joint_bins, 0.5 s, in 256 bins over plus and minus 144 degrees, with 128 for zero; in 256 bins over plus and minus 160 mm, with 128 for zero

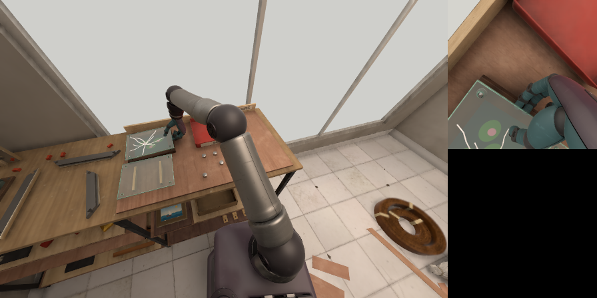R joints -27 52 8 52 6 73 103, 578 405 57, -23 73 -64, 19 -61 -76, 24, tips 15 27 125, 23 66 125, 6 66 125, -10 40 66, -21 39 59. Torso joints 587. Base. Camera 19 152 608, 64 -3 -77, -5 -100 0

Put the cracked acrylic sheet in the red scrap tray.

134 127 133 131 135 125 123 23 129 139 125 128 122 127 128 123 127 128 128 126 128 128 126 128 128 128 128
